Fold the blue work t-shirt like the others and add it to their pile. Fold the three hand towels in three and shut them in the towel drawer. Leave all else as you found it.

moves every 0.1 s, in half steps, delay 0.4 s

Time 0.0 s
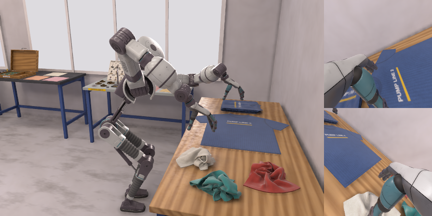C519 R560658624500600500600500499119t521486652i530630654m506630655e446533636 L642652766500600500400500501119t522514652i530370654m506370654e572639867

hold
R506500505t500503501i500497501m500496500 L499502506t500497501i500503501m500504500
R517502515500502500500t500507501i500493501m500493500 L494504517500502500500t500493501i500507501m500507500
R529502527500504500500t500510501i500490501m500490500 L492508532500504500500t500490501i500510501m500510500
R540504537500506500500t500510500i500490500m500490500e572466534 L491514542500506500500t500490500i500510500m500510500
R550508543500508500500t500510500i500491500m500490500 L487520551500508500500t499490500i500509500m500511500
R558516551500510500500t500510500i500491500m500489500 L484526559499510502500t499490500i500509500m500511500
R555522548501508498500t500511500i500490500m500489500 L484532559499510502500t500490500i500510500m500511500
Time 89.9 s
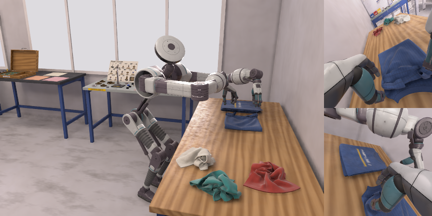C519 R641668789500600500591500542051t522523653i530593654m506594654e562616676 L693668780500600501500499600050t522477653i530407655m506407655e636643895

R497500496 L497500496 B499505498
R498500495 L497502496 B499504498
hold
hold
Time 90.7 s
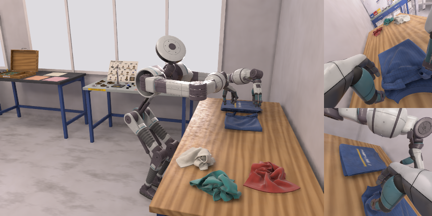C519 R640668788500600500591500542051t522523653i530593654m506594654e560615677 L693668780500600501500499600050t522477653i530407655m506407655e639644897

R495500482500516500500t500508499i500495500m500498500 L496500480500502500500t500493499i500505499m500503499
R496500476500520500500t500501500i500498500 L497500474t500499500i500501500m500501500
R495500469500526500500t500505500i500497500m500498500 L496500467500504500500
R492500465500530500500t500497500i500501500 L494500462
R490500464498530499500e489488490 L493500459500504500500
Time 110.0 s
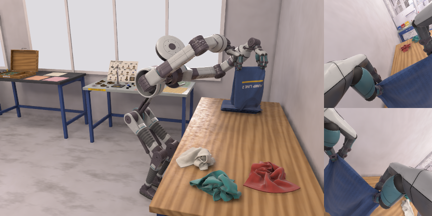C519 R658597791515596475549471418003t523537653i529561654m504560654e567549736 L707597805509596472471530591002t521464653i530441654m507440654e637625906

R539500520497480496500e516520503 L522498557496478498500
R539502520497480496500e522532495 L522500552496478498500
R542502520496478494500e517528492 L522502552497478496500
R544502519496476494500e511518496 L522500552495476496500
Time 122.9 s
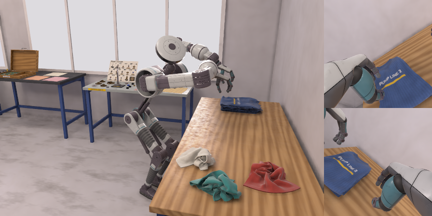C519 R630644794512599500599488495041t521527653i529588654m506588654e564597685 L652640863511599497404511525041t521473653i530412655m506411654e542564952

R499498484 L502498492
R500500496499500502500
hold
hold
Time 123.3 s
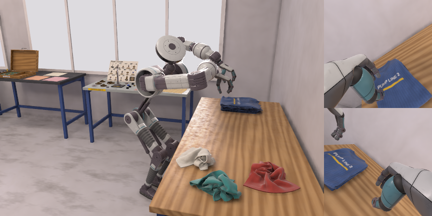C519 R629643785510600500599490495041t521527653i529588654m506588654e557598677 L653638858509600498404509526041t521473653i530412655m506411654e547563951

hold
L501500498 B500498500
B499496499
B497493498
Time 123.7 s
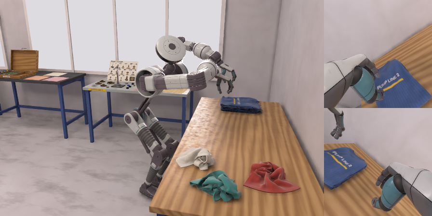C519 R628643784509600499599491495041t521527653i529588654m506588654e557598677 L653638858509600498404509526041t521473653i530412655m506411654e548563951

B496489497
B495486496
B495483495
B494480494
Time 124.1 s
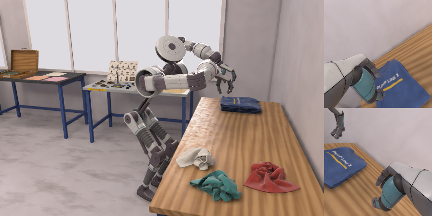C519 R627643783509600499599491495041t521527653i529588654m506588654e555598676 L653638856509600498404509526041t521473653i530412655m506411654e547563949

B493478494
B492476493
B491473493
B491470492
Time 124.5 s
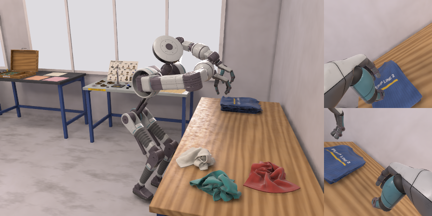C519 R621643776509600499599491493041t521527653i529588654m506588654e547598670 L647638849509600498404509527041t521473653i530412655m506411654e543563944

B490469491
B489467491
B489465491
B488464490
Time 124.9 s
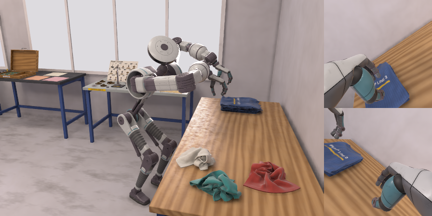C519 R610643766509600499599491491041t521527653i529588654m506588654e534598661 L638638838509600497405509529041t521473653i530412655m506411654e536563935

B488463489
B488462489
B488462490
L500500500 B487461490
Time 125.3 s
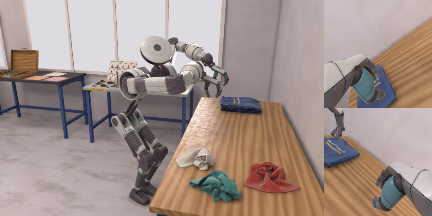C519 R596643752509600499599491488041t521527653i529588654m506588654e517598650 L626638824509600497406509532041t521473653i530412655m506411654e527563924

B487461489
B487461489
B487462489
B488462490
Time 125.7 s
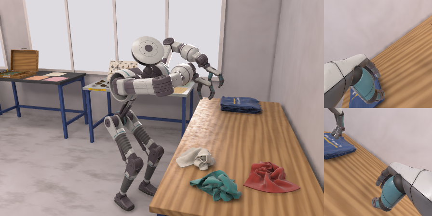C519 R582643740509600499598491485041t521527653i529588654m506588654e503598641 L613638810509600497407509535041t521473653i530412655m506411654e519563915

B488463490
B488464490
B489466490
B490468491
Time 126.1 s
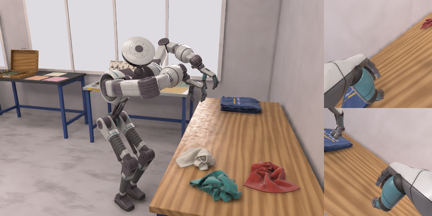C519 R562643724509600498598491482041t521527653i529588654m506588654e477598628 L597638794509600497408509538041t521473653i530412655m506411654e505563900

B490469492
R502500501 B490471492
B491473492
B492476493
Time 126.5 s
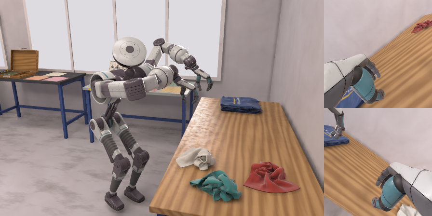C519 R548643714509600498597491479041t521527653i529588654m506588654e463598620 L585638782509600496409509541041t521473653i530412655m506411654e497563892

B493478494
B494481495
B495484496
B496487496
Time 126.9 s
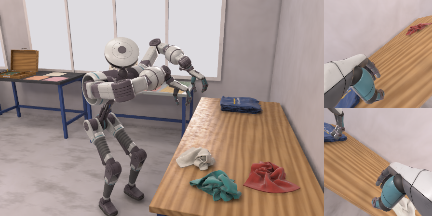C519 R534643703509600498597491476041t521527653i529588654m506588654e444598611 L572638771509600496410509543041t521473653i530412655m506411654e486563882

B497489497
B498493498
B499496499
hold
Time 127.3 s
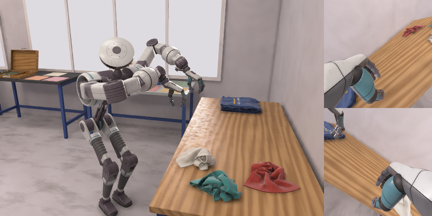C519 R527643698509600498596491475041t521527653i529588654m506588654e435598607 L566638765509600496411509544041t521473653i530412655m506411654e481563877

hold
hold
hold
hold
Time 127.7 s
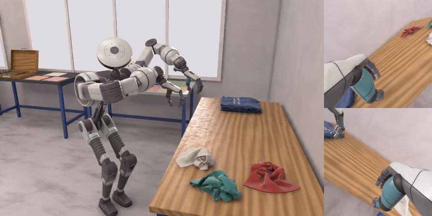C519 R524643696509600498596491475041t521527653i529588654m506588654e433598606 L564638763508600496411509545041t521473653i530412655m506411654e480563876

R493502488499500497500t500498500i500503500m500503500
R485506475500502496500
R476510462498502495500
R468512450497504492500
R461516437496504489500e429516458
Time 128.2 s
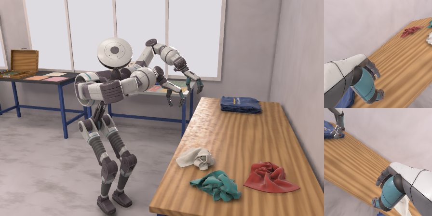C519 R524643696509600497596491475041t521527653i529588654m506589654e432598605 L564638763508600496411509545041t521473653i530412655m506411654e480563876

R456522429497504488500e414524453
R456526424495504487500e410532456
R456528424495506487500e407532459
R458530425497506488500e404536464
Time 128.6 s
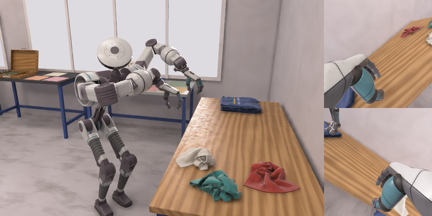C519 R519645687514599495595485473045t521526653i530591654m506591654e420602598 L564638763508600496411509545041t521473653i530412655m506411654e479563876

R460532426494506489500e402538465
R459534428494504489500e402540474
R461534429495504487500e397544478
R463538428495506487500e398544483
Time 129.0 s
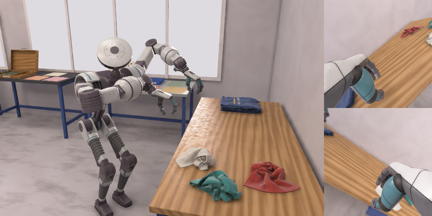C519 R509651670524597492592474470045t521525653i530591654m506591654e399609589 L564638763508600496411509545041t521473653i530412655m506411654e479563876

R465538428495506487500e402544492
R469540430497506488500e404546497
R469542430497504488500e402544503
R470542428494502484500e397540507
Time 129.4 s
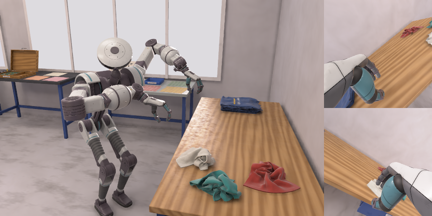C519 R502657656532594488588466468046t521525653i530591654m506591654e383616585 L564638763508600496411509545041t521473653i530412655m506411654e479563876

R471544429495500482500e395542513
R472546427496496480500e391542520
R471550425494494480500e389540525
R469554424492494479500e400538530
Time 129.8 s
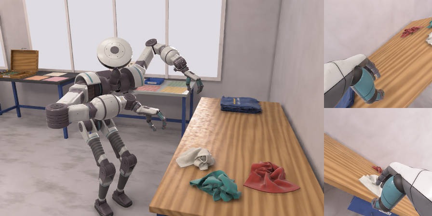C519 R494667638542589483583455466046t521525653i530591654m506591654e355628585 L564638763508600496411509545041t521473653i530412655m506411654e480563876

R471558425494494480500e412536532
R475562426494492480500e426538531
R476562429494492480500e436542532
R477564436494494480500e451546530
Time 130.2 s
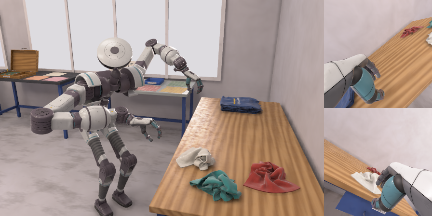C519 R488676622554581480576442471046t521525653i530591654m506591654e333636590 L564638763508600496411509545041t521473653i530412655m506411654e479563876

R480564444495494478500e466546526
R485568451494494480500
R494570457493496481500
R505568467497498483500
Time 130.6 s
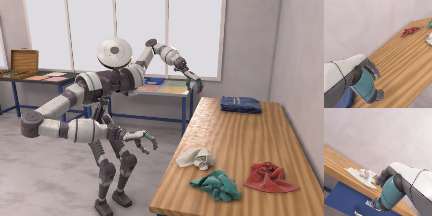C519 R483688608565573479569432478046t521525653i530591654m506591654e321642595 L564638763508600496411509545041t521473653i530412655m506411654e479563876

R514560471498500486500
R522552477496500489500e530540501
R522544482497500492500
R518532486498500495500
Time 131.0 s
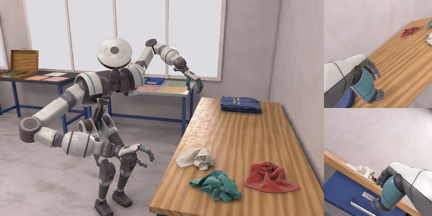C519 R480702597576562479560421484046t521525653i530591654m506591654e316653600 L564638763508600496411509545041t521473653i530412655m506411654e479563876

R513524491500502496500
R506512496
hold
R500500500
